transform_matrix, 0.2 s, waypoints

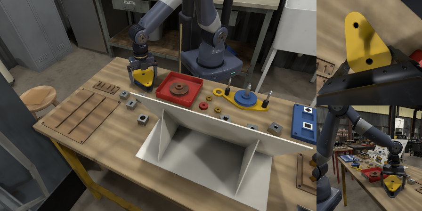R 142 -439 17, 0 -1 -100, 5 100 -1, 110. Camera 916 -630 607, -67 22 -70, 36 93 -6
matrix: -0.999 0.045 0.000 0.142 0.045 0.999 -0.006 -0.439 0.000 -0.006 -1.000 0.017; gripper: 0.110

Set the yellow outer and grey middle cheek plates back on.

matrix: -0.999 0.046 0.000 0.142 0.046 0.999 -0.012 -0.439 -0.001 -0.012 -1.000 0.012; gripper: 0.070
